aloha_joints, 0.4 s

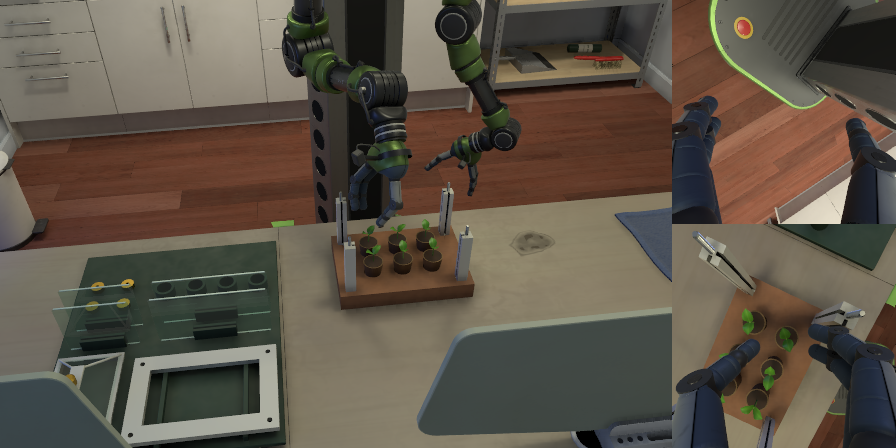R joints 4 -15 120 -12 -62 164, 434 -320 896, 3 -38 -93, -100 -8 0, 49, tips 0 -34 145, 12 33 146, -12 33 146. L joints 34 -10 45 0 -95 0, 78 217 561, -28 -20 -94, -77 -53 34, 126, tips 0 75 145, 12 -74 147, -12 -74 147. Torso joints 682. Base. Camera 1224 -860 1640, -67 39 -63, 52 85 -3
[0.596, -0.174, 0.787, 0.007, -1.660, 0.002, 1.00, 0.000, 0.075, 0.145, 0.012, -0.074, 0.147, -0.012, -0.074, 0.147, 0.077, -0.269, 2.098, -0.209, -1.075, 2.866, 0.39, 0.000, -0.034, 0.145, 0.012, 0.033, 0.146, -0.012, 0.033, 0.146, 0.682, 0.000, 0.000, 0.000]

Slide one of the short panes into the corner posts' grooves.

[0.597, -0.174, 0.788, 0.007, -1.660, 0.002, 1.00, 0.000, 0.075, 0.145, 0.012, -0.074, 0.147, -0.012, -0.074, 0.147, 0.077, -0.226, 2.242, -0.194, -1.262, 2.824, 0.39, 0.000, -0.033, 0.145, 0.012, 0.033, 0.146, -0.012, 0.033, 0.146, 0.682, 0.000, 0.000, 0.000]
